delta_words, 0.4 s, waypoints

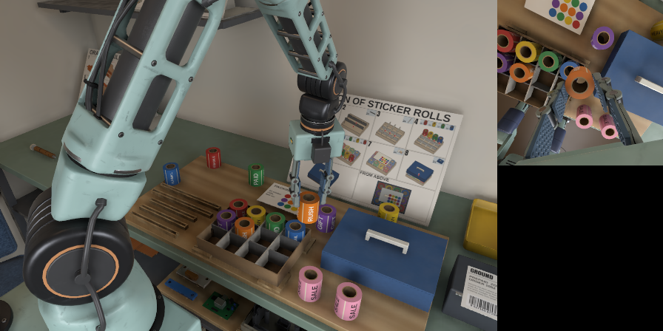R 122 489 652, 0 99 11, 99 -1 12, 46. Base. Camera 664, -1 53 85, 100 3 0

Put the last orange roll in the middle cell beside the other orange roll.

R left 89 down 10 near 7 ccw 4 tipleft 1 close 11 B500500500
